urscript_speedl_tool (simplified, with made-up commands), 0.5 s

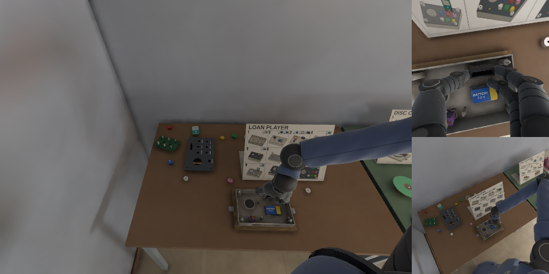R 300 867 418, 11 96 25, 97 -4 -24, 42, tips 0 -33 177, 15 37 178, -15 25 176. Base. Camera 924, 0 74 67, 100 0 0

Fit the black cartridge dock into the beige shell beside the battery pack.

speedl(in_tool([-0.004, -0.001, 0.003, 0.13, -0.02, 0.03]), a=5)
rq_move(210)
set_thumb([0.000, 0.000, 0.000])
set_index([0.000, 0.000, 0.000])
set_middle([0.000, 0.000, 0.000])
set_base([0.000, 0.000, -0.002])
